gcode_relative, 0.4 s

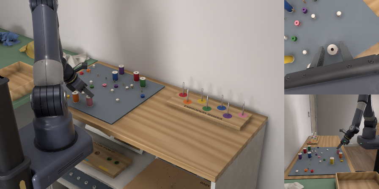R 432 187 78, 55 -20 -81, -35 -94 0, 41. Base. Camera -700 -991 1009, 69 52 -51, 59 -80 -3

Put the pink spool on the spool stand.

G91 G1 X-0.1 Y0.3 Z-24.5
